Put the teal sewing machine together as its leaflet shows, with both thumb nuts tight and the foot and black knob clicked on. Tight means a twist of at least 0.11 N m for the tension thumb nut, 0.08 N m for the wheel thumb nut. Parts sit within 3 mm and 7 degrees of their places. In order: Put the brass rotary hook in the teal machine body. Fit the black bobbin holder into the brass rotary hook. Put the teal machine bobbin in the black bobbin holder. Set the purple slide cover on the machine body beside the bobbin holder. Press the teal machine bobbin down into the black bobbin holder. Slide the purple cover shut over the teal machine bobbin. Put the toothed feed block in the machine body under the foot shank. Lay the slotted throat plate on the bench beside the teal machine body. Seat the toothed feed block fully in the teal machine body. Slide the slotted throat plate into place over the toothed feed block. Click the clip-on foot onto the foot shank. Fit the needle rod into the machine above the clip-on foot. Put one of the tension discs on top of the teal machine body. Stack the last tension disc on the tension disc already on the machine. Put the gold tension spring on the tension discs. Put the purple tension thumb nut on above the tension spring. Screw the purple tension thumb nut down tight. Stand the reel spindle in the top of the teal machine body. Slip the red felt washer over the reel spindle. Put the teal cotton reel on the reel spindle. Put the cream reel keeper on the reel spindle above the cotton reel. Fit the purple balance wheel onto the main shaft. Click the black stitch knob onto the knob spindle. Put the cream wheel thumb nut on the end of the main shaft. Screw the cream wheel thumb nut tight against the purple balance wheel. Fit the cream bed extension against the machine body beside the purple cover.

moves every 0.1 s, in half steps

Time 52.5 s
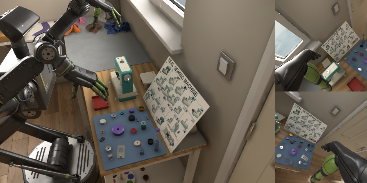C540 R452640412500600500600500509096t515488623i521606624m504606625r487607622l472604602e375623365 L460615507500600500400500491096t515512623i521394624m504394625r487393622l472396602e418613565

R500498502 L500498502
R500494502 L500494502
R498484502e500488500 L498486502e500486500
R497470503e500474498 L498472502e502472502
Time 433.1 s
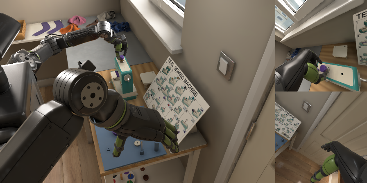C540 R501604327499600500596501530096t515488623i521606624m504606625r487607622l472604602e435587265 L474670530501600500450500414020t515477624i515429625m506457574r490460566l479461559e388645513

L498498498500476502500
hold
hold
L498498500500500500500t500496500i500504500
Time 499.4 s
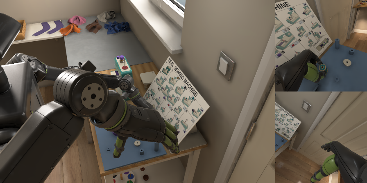C540 R501605327499600500596501530096t515488623i521606624m504606625r487607622l472604602e435587265 L504720448492594467402500522010t515472624i516437625m506456568r490459561l479460555e411676490

L496478501
L491460504m500500497r500499497l500500498
L470444516
L449434528m500500497l500499498
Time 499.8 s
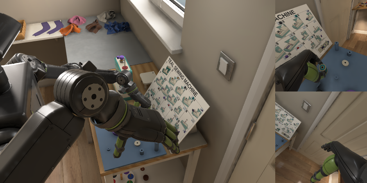C540 R501605327499600500596501530096t515488623i521606624m504606625r487607622l472604602e435587265 L499710451493594467402500522010t515472624i516437625m506456565r491459557l479460553e408674494

L438432542
L434434549m500499498r499499499
L437434556
L442434561
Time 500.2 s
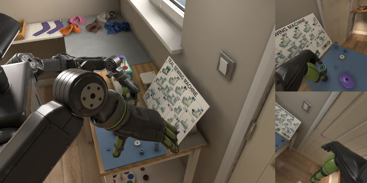C540 R501605327499600500596501530096t515488623i521606624m504606625r487607622l472604602e435587265 L486696462493594467402500522010t515472624i516437625m506455562r490458556l478459551e396665503

L447434564
L453432566
L459430567
L465428568
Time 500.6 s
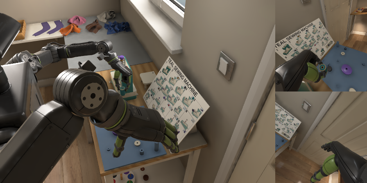C540 R501605327499600500596501530096t515488623i521606624m504606625r487607622l472604602e435587265 L478683474493594467402500522010t515472624i516437625m506455562r490458556l478459551e385654510

L472426572
L478426573
L484426572
L490428574
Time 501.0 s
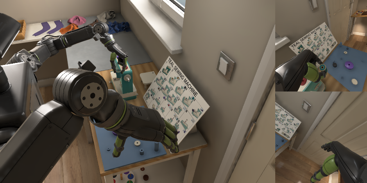C540 R500604327499600500596501530096t515488623i521606624m504606625r487607622l472604602e435587265 L473668490493594467402500522010t515472624i516437625m506455562r490458556l478459551e382646512

L498428575
L504430575
L514438577
L525452575t503485496r500499499l500499499
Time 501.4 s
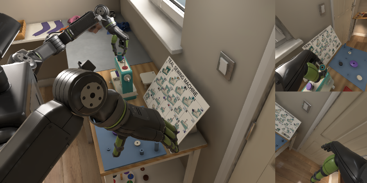C540 R500604328499600500596500530096t515488623i521606624m504606625r487607622l472604602e435587265 L475652509492594466402500522010t515472624i516437625m506455562r490458556l478459551e391643513

L525482555
L522510531
L512514513
hold
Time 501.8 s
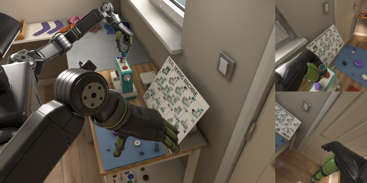C540 R501605328499600500596501530096t515488623i521606624m504606625r487607622l472604602e435587265 L479652516492594466402499522010t516472624i516437625m506455562r490457555l478458550e399641512

hold
L498498500
hold
hold
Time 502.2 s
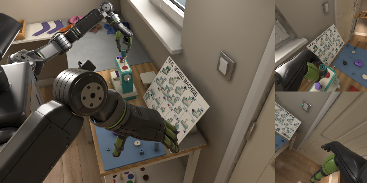C540 R501605328499600500596501530096t515488623i521606624m504606625r487607622l472604602e435587265 L479652516492594467402499522010t516472624i516437625m506455562r490457555l478458550e399641512

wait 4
Lt501486496
L498496498
hold
hold
L497498497
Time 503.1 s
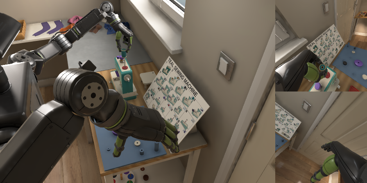C540 R501605328499600500596501530096t515488623i521606624m504606625r487607622l472604602e435587265 L479652516492594467402499522010t516472624i516437625m506455562r490457555l478458550e399641512

hold
L498498498
L500500498498500500500
L500504498496500501500
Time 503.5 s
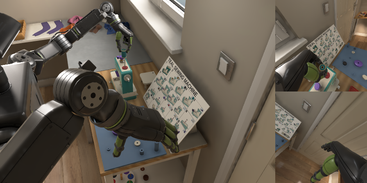C540 R501604328499600500596501530096t515488623i521606624m504606625r487607622l472604602e435587265 L479653516492594466402500522010t516472624i516437625m506455562r490457555l478458550e399642512

L500506498
L502504498498500502500
L500502500
L498502500
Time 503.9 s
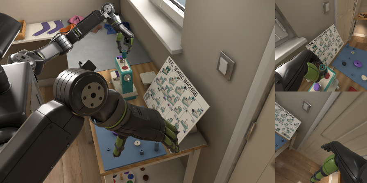C540 R501605328499600500596501530096t515488623i521606624m504606625r487607622l472604602e435587265 L479654516491593464402499522010t516472624i516437625m506455562r490457555l478458550e400642511

L498502500
L498502498
hold
L498500498
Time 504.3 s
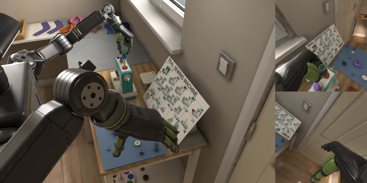C540 R501605328499600500596501530096t515488623i521606624m504606625r487607622l472604602e435587265 L480655516491593464402499522010t516472624i516437625m506455562r490457555l478458550e400642511

L498500498
L496502499
L496502499
hold
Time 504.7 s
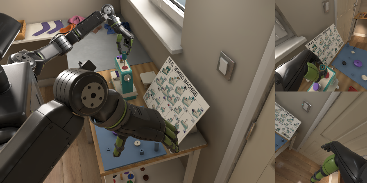C540 R501605328499600500596501530096t515488623i521606624m504606625r487607622l472604602e435587265 L479656516491593464402499522010t516472624i516437625m506455562r490457555l478458550e400643511

L498500498
L498502498
L498504500
L498506500
